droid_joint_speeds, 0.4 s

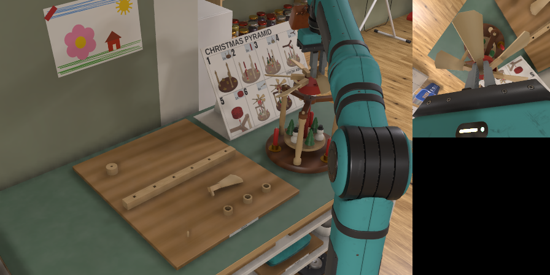R joints 61 3 78 -3 97 -13, 350 -548 286, -2 -5 -100, 75 66 -5, 12. Camera -6 620 848, 43 -72 -55, -86 -52 0

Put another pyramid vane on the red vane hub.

[0.00, 0.00, 0.02, -0.01, -0.01, 0.00, 1.00]
